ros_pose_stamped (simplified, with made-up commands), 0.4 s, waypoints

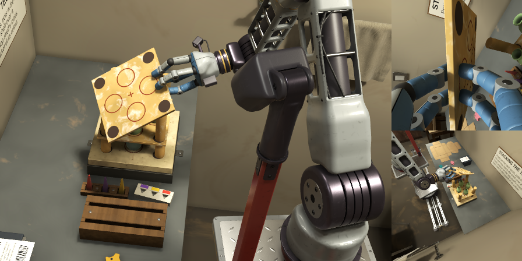R 653 328 1107, -13 95 -29, 33 -24 -91, 1, tips 18 -9 146, 18 8 145, -18 8 145, -18 -10 147. Base. Camera -454 435 2054, 70 -13 -70, -10 -99 9
pose: {position: {x: 0.6529, y: 0.3278, z: 1.1069}, orientation: {x: -0.785, y: -0.175, z: -0.049, w: 0.592}}
gripper: {position: 0.0014}
thumb: {thumb_x: 0.0182, thumb_y: -0.0094, thumb_z: 0.1464}
index: {index_x: 0.0184, index_y: 0.0080, index_z: 0.1453}
middle: {middle_x: -0.0184, middle_y: 0.0078, middle_z: 0.1449}
ring: {ring_x: -0.0184, ring_y: -0.0095, ring_z: 0.1465}
base: {forward: 0.0000, left: 0.0000, turn_left: 0.000}

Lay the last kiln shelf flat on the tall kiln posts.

pose: {position: {x: 0.7155, y: 0.3019, z: 1.0621}, orientation: {x: -0.693, y: 0.000, z: -0.059, w: 0.719}}
gripper: {position: 0.0000}
thumb: {thumb_x: 0.0182, thumb_y: 0.0185, thumb_z: 0.1288}
index: {index_x: 0.0174, index_y: -0.0290, index_z: 0.1203}
middle: {middle_x: -0.0194, middle_y: -0.0272, middle_z: 0.1210}
ring: {ring_x: -0.0184, ring_y: 0.0298, ring_z: 0.1174}
base: {forward: 0.0002, left: -0.0001, turn_left: 0.000}
